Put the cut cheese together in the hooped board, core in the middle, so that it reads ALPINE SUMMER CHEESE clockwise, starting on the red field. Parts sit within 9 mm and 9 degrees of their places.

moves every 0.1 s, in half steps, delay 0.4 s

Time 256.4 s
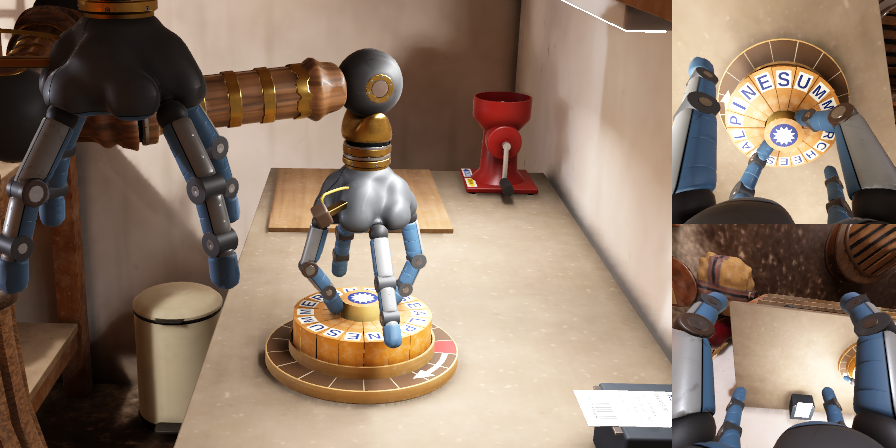C518 R457565442500600500565500576195t500390679i609500679m500609679r391500679e354511442 L510622545499600500403500475050t500535679i626500673m500465679r384500677e408556525

Lt500499499i501500500m500502499
Lt500501500m500499500
Lt500501500m500499500
Lt500502500m500498500
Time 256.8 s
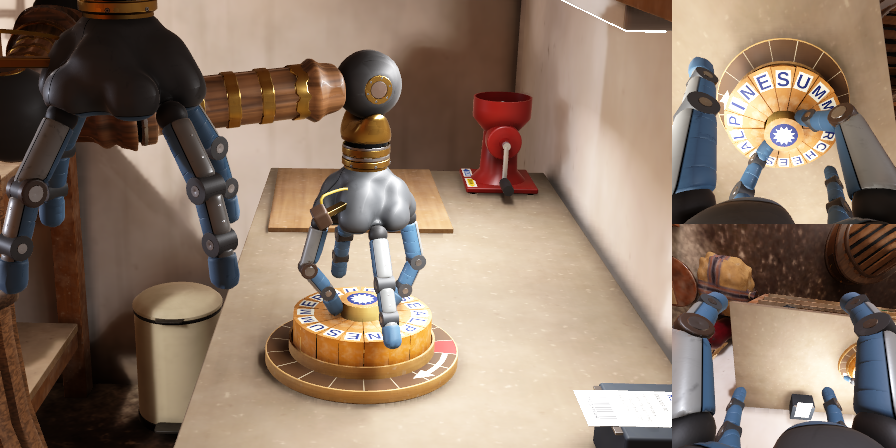C518 R457566442500600500565500576195t500390679i609500679m500609679r391500679e354511442 L510622545500600500403500475051t500535679i627500673m500465679r384500677e408557525

Lt500503500m500497500
Lt500507500i507500495m500493500r490500495
Lt500509500i508500495m500490500r483500491
Lt500509500i514500490m500490500r483500490
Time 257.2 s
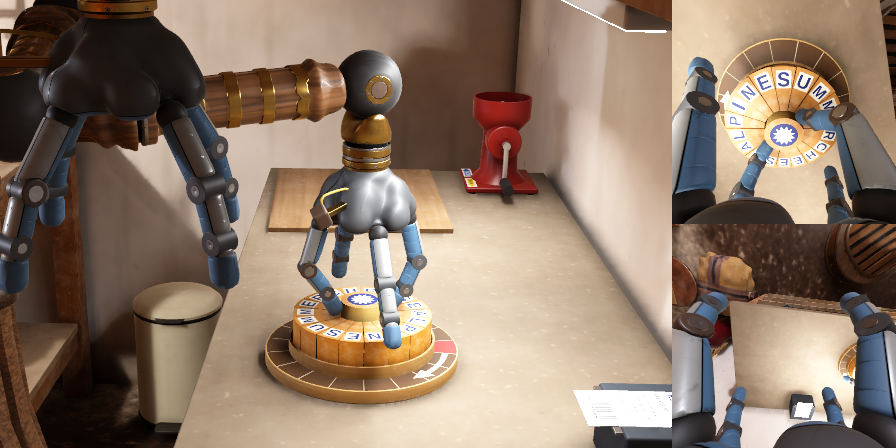C518 R457566442500600500565500576195t500390679i609500679m500609679r391500679e354511442 L510622545500600500403500475054t500537679i626500673m500463679r384500677e408557525

Lt500506500i510500493m500493500r484500489
L499494504i507500495m500495500r486500489
L499480504t500499500i506500495m500498501r489500491
L499462503t500497500i505500495m500502500
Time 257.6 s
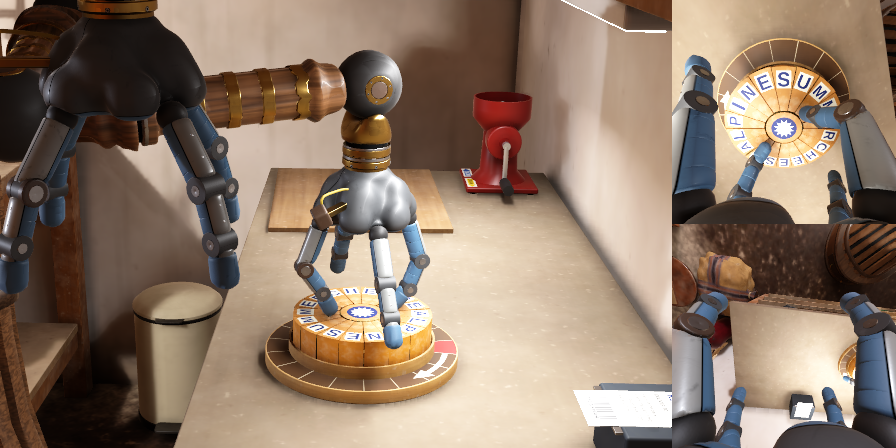C518 R457566442500600500565500576195t500390679i609500679m500609679r391500679e354511442 L510622545500600500403500475071t500546679i633500668m500455678r370500670e408557525

L496438506i505500496m500504500
L487420513i505500496r498500499e499458496
L468414530e486454496
Re508506499 L444414548i504500496e470458497
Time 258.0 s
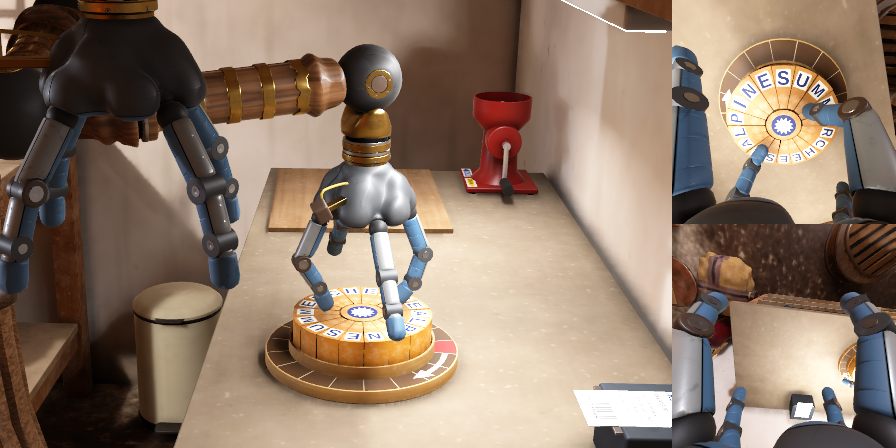C518 R457566442500600500565500576195t500390679i609500679m500609679r391500679e354511442 L510618545500600500403500475076t500547679i640500663m500451679r356500659e408555525

Re508504499 L423414566e455460498
L412420573500500500500e446446501
L418436569i501500499e445426506
L431454559e454440507
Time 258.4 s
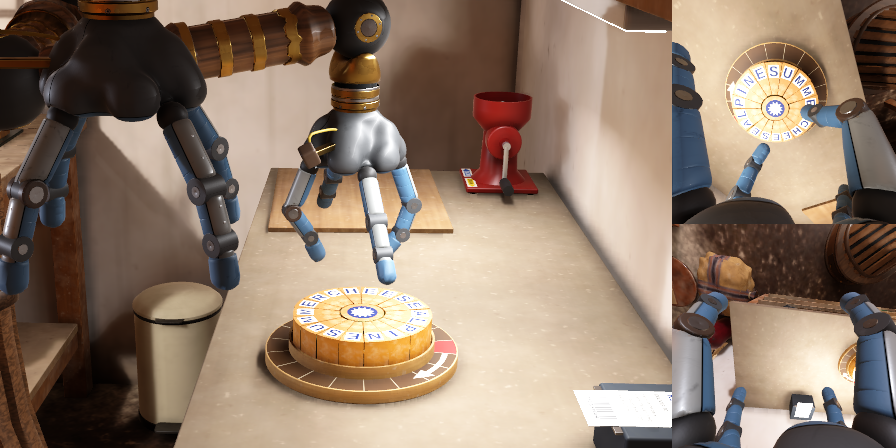C518 R458566442500600500565500576195t500390679i609500679m500609679r391500679e354511442 L503600551500600500403500475071t500545679i644500659m500454679r354500657e403545524

L458478539
L481494519
L494500508
hold
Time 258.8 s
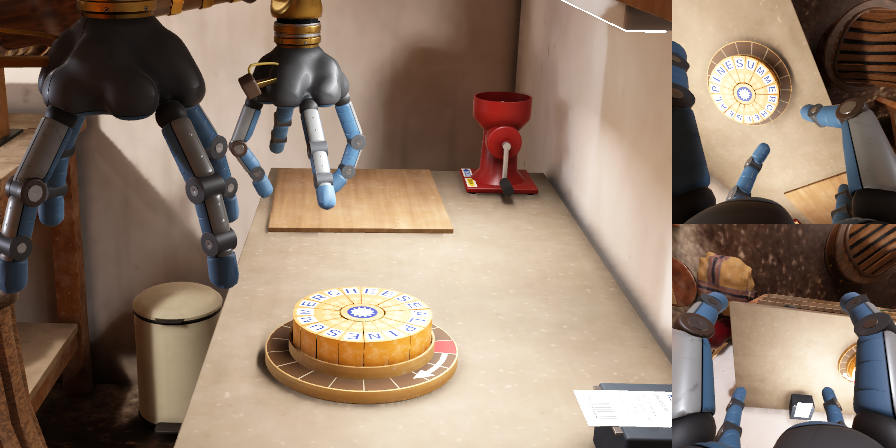C518 R457565443500600500565500576195t500390679i609500679m500609679r391500679e354511442 L486585565501600499403501475071t500545679i645500658m500455679r354500658e391531525

hold
hold
hold
hold
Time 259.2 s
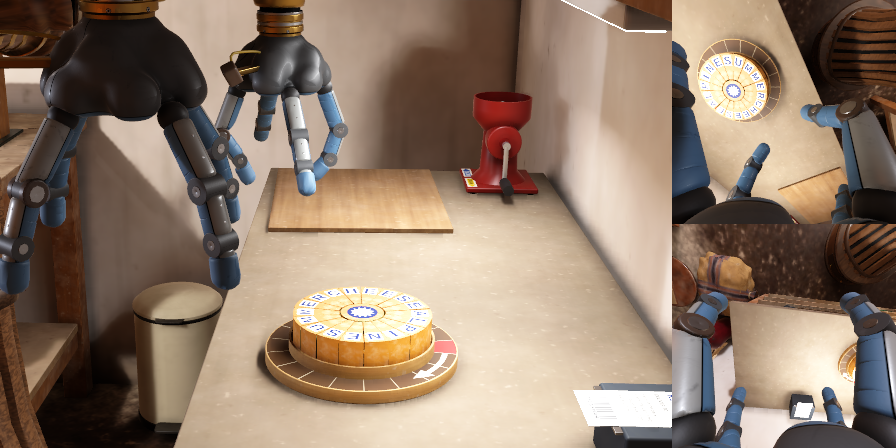C518 R458566442500600500565500576195t500390679i609500679m500609679r391500679e354511442 L483585567501600500403500475071t500545679i646500658m500455679r354500658e389531525

hold
hold
hold
hold
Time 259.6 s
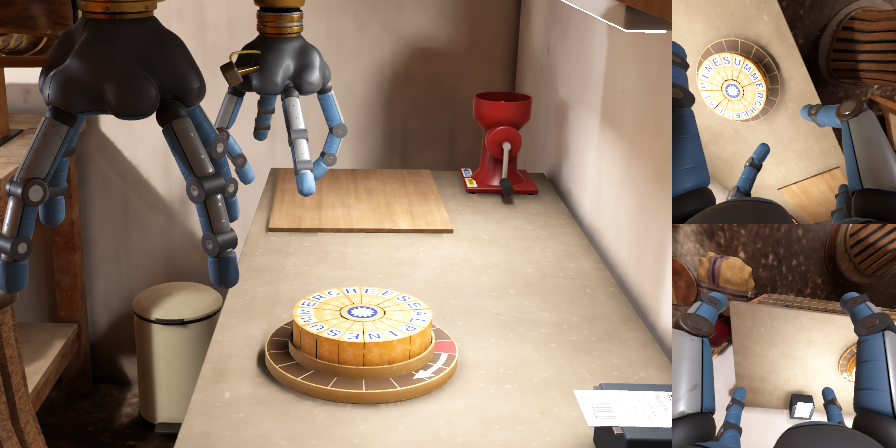C518 R457566442500600500565500576195t500390679i609500679m500609679r391500679e354511442 L483585567500600500403500475071t500545679i646500658m500455679r354500658e389531525

hold
hold
hold
hold
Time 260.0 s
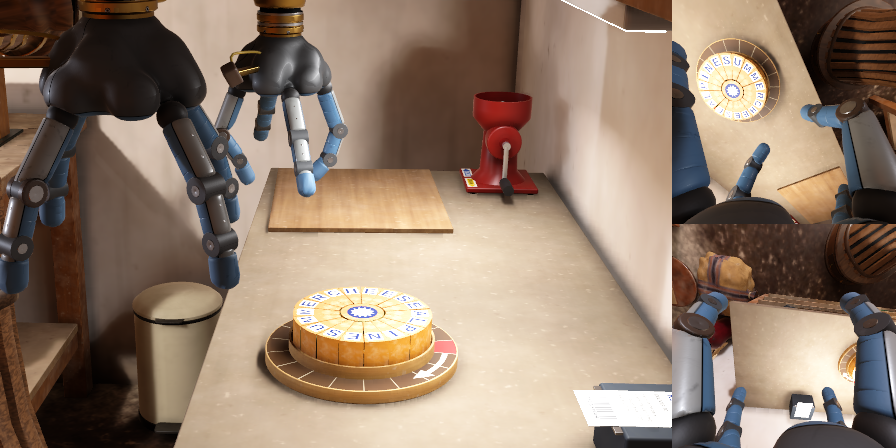C518 R457566442500600500565500576195t500390679i609500679m500609679r391500679e354511442 L483585567500600500403500475071t500545679i646500658m500455679r354500658e389531525

hold
hold
hold
hold
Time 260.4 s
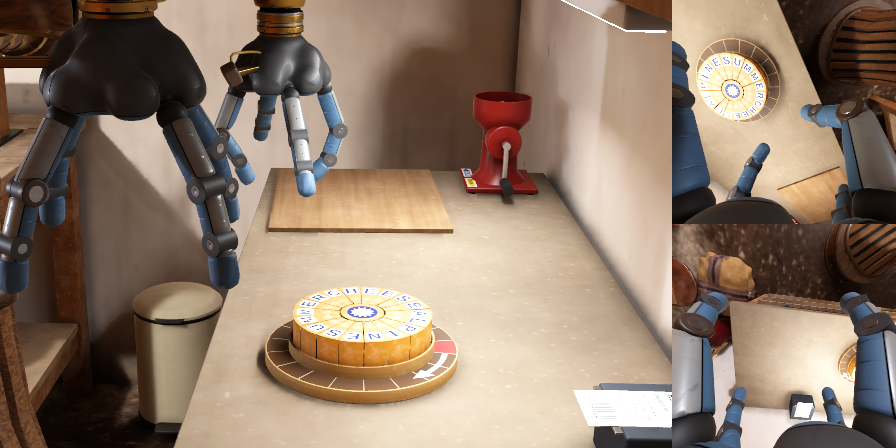C518 R457566442500600500565500576195t500390679i609500679m500609679r391500679e354511442 L483585567500600500403500475071t500545679i646500658m500455679r354500658e389531525

done
